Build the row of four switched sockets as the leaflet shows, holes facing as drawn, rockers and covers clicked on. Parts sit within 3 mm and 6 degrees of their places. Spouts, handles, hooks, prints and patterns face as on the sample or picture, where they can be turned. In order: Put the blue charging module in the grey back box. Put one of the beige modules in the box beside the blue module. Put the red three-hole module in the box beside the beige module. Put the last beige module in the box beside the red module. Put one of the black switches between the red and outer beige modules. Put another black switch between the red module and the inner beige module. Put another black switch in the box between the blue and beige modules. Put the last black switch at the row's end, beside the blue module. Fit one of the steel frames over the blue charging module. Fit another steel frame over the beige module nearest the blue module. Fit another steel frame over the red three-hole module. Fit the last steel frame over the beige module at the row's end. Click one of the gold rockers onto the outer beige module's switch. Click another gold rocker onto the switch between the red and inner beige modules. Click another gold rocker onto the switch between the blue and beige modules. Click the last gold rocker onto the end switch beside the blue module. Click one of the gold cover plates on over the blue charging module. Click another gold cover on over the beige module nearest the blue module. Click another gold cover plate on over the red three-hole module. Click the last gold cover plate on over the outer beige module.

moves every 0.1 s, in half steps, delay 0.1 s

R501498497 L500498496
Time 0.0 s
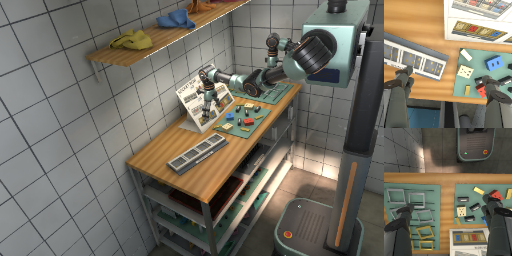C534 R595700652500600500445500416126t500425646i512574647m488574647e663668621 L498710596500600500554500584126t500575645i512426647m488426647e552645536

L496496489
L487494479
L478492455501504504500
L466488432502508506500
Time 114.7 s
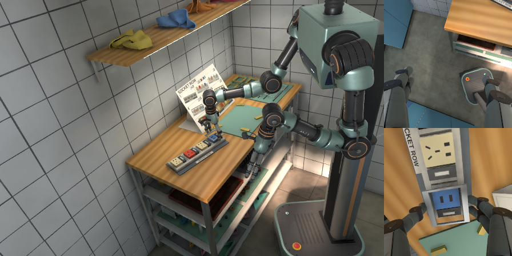C534 R497737579499600501445499583075t500452645i512544646m488546646e576668579 L535698466470596501538511592126t500575645i512426647m488426647e623678459

hold
hold
hold
R503498503
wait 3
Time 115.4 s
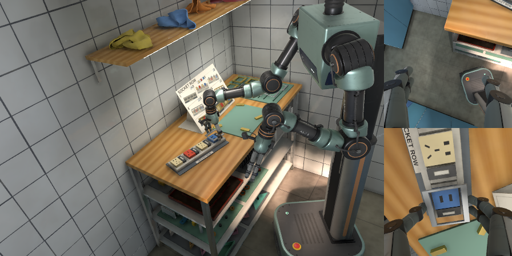C534 R497737579499600501445499583075t500452645i512544646m488546646e576668580 L535698466470596501538511592126t500575645i512426647m488426647e623678459

R499504498500502500500
R499510496
R499510496500502500500
R501508497
R503508501
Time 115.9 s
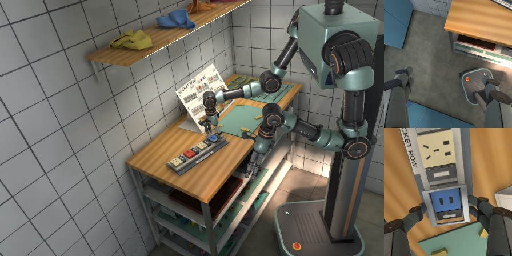C534 R496739579500600501446499584075t500452645i512544646m488546646e575667579 L535698466470596501538511592126t500575645i512426647m488426647e623678459

R505510502
R503512503
R503512501
hold
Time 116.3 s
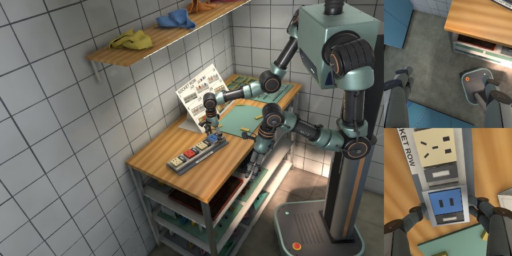C534 R497742579500600501446499584075t500452645i512544646m488546646e575667580 L535698466470596501538511592126t500575645i512426647m488426647e623678459

hold
R502500499
hold
Rt500510500i500493500m500490500
Rt500503500i500498500m500497500
Rt500499500i500501500m500501500
Rt500498500i500502500m500502500
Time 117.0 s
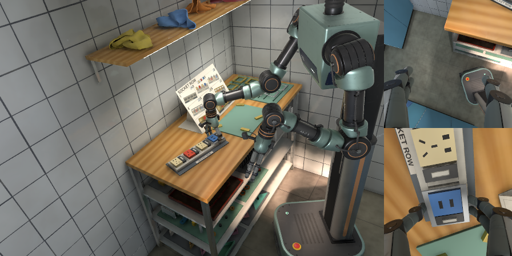C534 R497743579499600501446499584077t500451645i512544646m488546646e575667580 L535698466470596501538511592126t500575645i512426647m488426647e623678459

Rt500497500i500504500m500503500
Rt500496500i500504500m500504500
Rt500494500i500508500m500507500
Rt500497500m500505500
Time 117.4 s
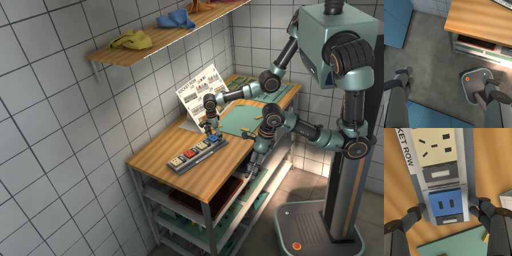C534 R497743579500600501446499584084t500447645i512548646m488550646e575667580 L535698466470596501538511592126t500575645i512426647m488426647e623678459

Rm500503500
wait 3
R503496501
R503488501
R503476501
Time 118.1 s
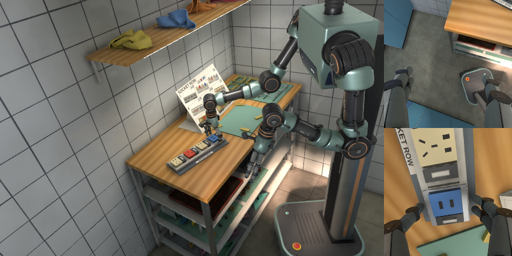C534 R497743579499600501446499584091t500445645i512553646m488554647e575667580 L535698466470596501538511592126t500575645i512426647m488426647e623678459

R502458499
R502446499
R502452499
R503466501
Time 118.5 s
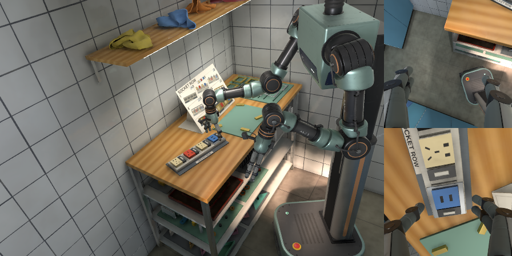C534 R496735579499600501446499584091t500445645i512553646m488554647e576668579 L535698466470596501538511592126t500575645i512426647m488426647e623678459

R503482501
hold
hold
hold
R502498499
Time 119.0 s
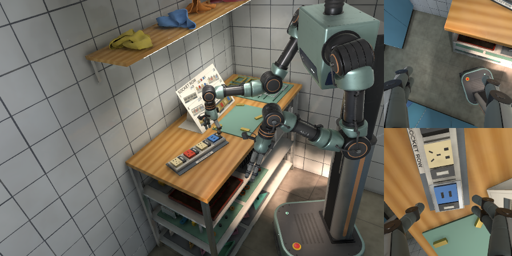C534 R497731579500600501446499584091t500445645i512553646m488554647e577668579 L535698466470596501538511592126t500575645i512426647m488426647e623678459

hold
R501498497
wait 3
B500500496
B502499484
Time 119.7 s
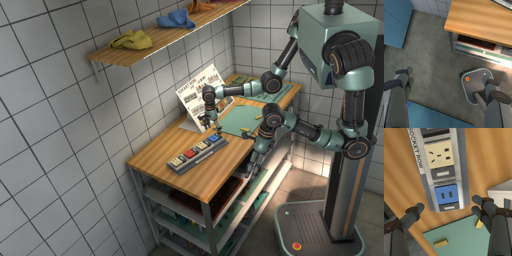C534 R496731578500600501446499584091t500445645i512553646m488554647e576668579 L535698466470596501538511592126t500575645i512426647m488426647e623678459

B504497467
B505496451
B506495440
B507494433
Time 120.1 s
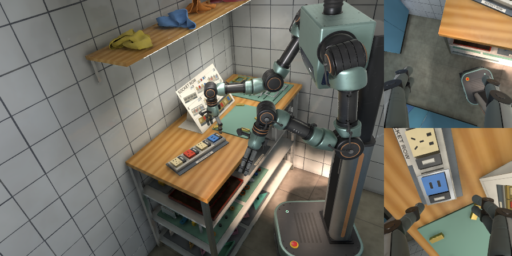C534 R500731590500600501453499588091t500445645i512553646m488554647e580668584 L529698475471595504545511589126t500575645i512426647m488426647e616678461

B507494433
B506494437
B505495446
B504496460
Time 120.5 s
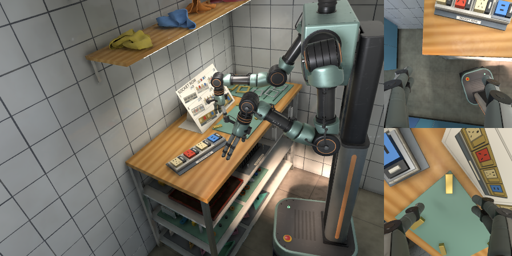C534 R513731618500600501472499596091t500445645i512553646m488554647e590668596 L518698499472596509562511578126t500575645i512426647m488426647e601678468

B502498476
hold
hold
hold
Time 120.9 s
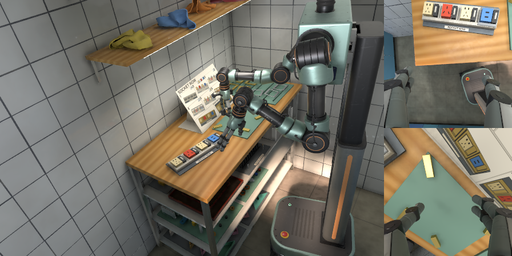C534 R520731629500600501480499598091t500445645i512553646m488554647e595668601 L516698510473596511568511573126t500575645i512426647m488426647e596678472

hold
hold
hold
R514498509
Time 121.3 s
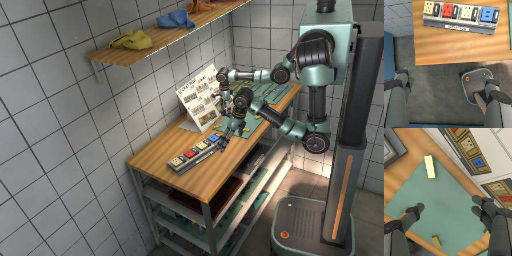C534 R520731628500600501479499598091t500445645i512553646m488554647e595668600 L516698509473596511568511573126t500575645i512426647m488426647e596678472

R530498520
R552498539500496500500
R570498556500492500500
R582498566500486500500
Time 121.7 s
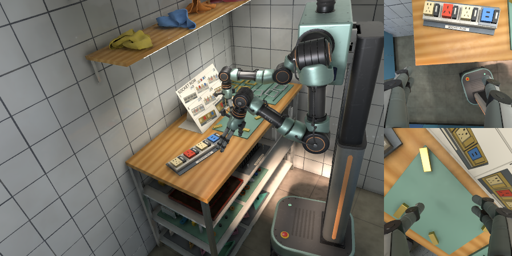C534 R525731632500600501478499598091t500445645i512553646m488554647e599670603 L516698509473596511568511573126t500575645i512426647m488426647e596678472

R589500572500482500500
R590500574500480500500
R588500570500482500500
R588498568500482500500
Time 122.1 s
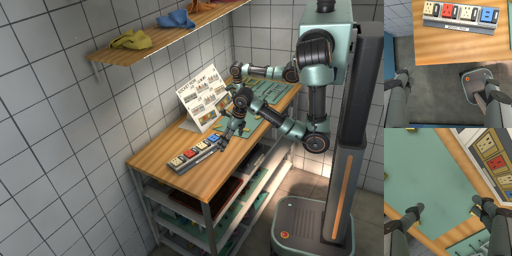C534 R543731647499600501467499594091t500445645i512553646m488554647e616674614 L516698509473596511568511573126t500575645i512426647m488426647e596678472

R586498569500482500500
R587498571500482500500
R588500570500482500500
R588498568500480500500
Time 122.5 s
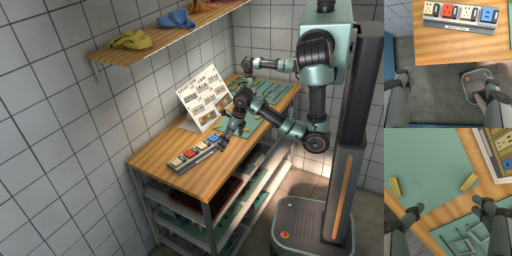C534 R561731662499600501454499589091t500445645i512553646m488554647e634671628 L516698509473596511568511573126t500575645i512426647m488426647e596678472

R588498568500480500500
R587498571500482500500
R586498569500482500500
R588498570500482500500
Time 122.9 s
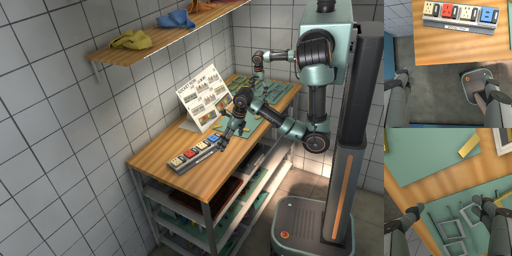C534 R580731677499600501442499582091t500445645i512553646m488554647e650661641 L516698510473596511568511573126t500575645i512426647m488426647e596678472

R590498569500480500500
R590498569500480500500
R585498567500482500500
R586502569500482500500
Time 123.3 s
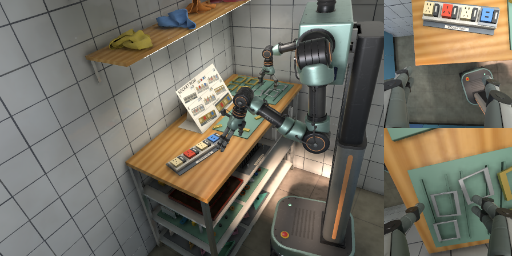C534 R598731692499600501431499573091t500445645i512553646m488554647e662646651 L516698510473596511568511573126t500575645i512426647m488426647e596678472

R585506567500484500500
R578518561500488500500
R564530548502492499500
R540534529
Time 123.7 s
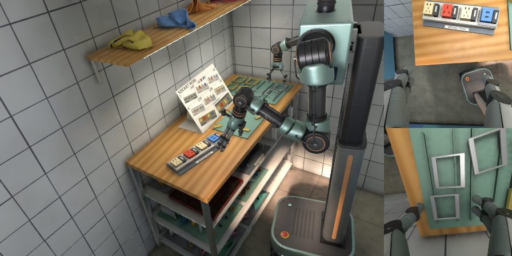C534 R616733707499600500423499564091t500445645i512553646m488554647e665638655 L516698510473596511568511573126t500575645i512426647m488426647e596678472

R520530513502498499500
R508520503
R502512499
hold
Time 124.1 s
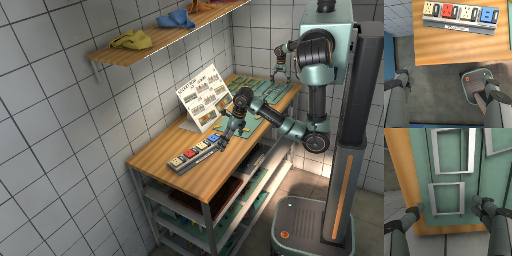C534 R621740712499600500422499563091t500445645i512553646m488554647e662643653 L516698510473596511568511573126t500575645i512426647m488426647e595678472

R501500497500500500500
hold
hold
hold
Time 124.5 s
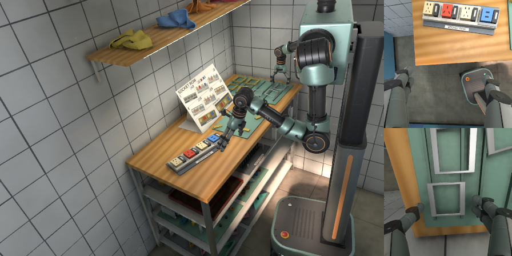C534 R622741712499600500422499563091t500445645i512553646m488554647e661644653 L516698510473596511568511573126t500575645i512426647m488426647e596678472

hold
R501496497
R500496496
hold
R501496497
hold
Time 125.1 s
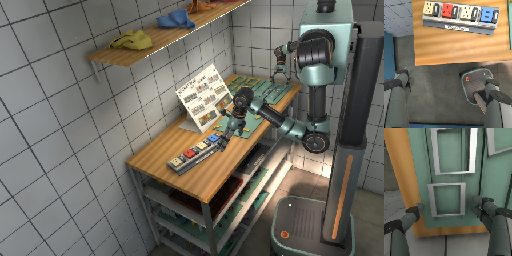C534 R621740711499600500422499563091t500445645i512553646m488554647e661644653 L516698510473596511568511573126t500575645i512426647m488426647e596678472

hold
R501508497500506500500
R500520496502510499500
R500526496
R499520498
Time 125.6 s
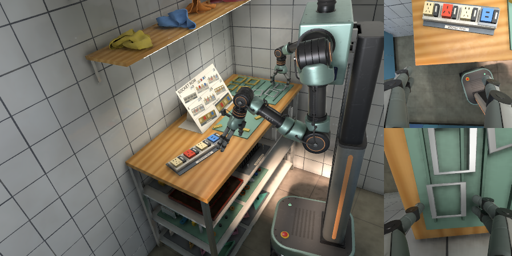C534 R622743711499600501425499566091t500445645i512553646m488554647e660646652 L516698510473596511568511573126t500575645i512426647m488426647e596678472

R501512497
hold
hold
hold
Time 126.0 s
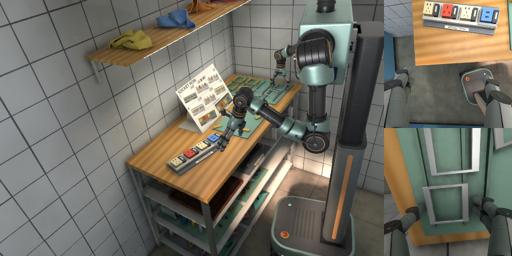C534 R621746711500600501425499566091t500445645i512553646m488554647e657649651 L516698510473596511568511573126t500575645i512426647m488426647e596678472

Rt500511500i500491500m500491500
Rt500513500i500488500m500488500
Rt500512500i500488500m500488500
Rt500499500i500500501m500500501
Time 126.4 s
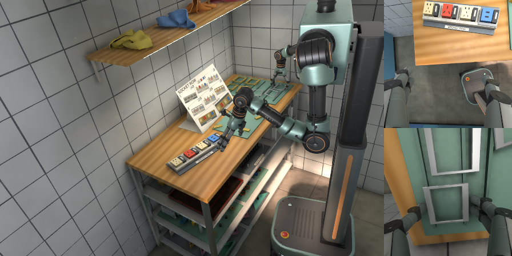C534 R622746711500600501425499566078t500453646i512547646m488548647e657648651 L516698510473596511568511573126t500575645i512426647m488426647e596678472

Rt500504500i500498500m500497500
Rt500510500i500494500m500494500
Rt500512500i500492500m500491500
Rt500514499i500489500m500489500
R501492497i500489499m500488499
R501482497
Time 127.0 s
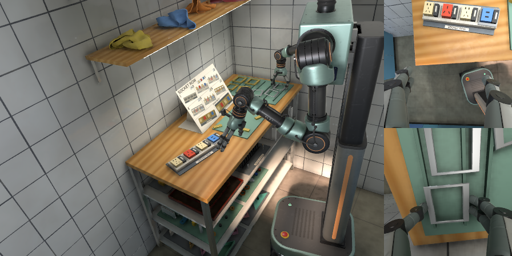C534 R621746711500600501425499566075t500454646i512546647m488547647e657648651 L516698510473596511568511573126t500575645i512426647m488426647e596678472

R500464496501504502500
R500444494501508502500t500514499
R498436484500512500500
R492440469500516500500
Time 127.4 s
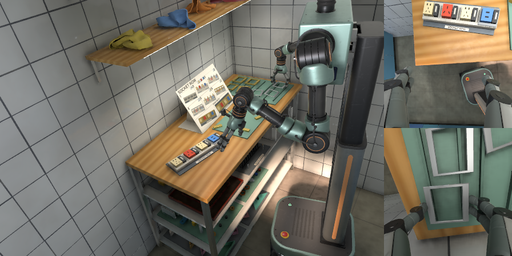C534 R621739711499600501427498568075t500453646i512545646m488546647e663643653 L516698510473596511568511573126t500575645i512426647m488426647e596678472

R487456462498516501500
R488476466498512501500
R491490478
hold
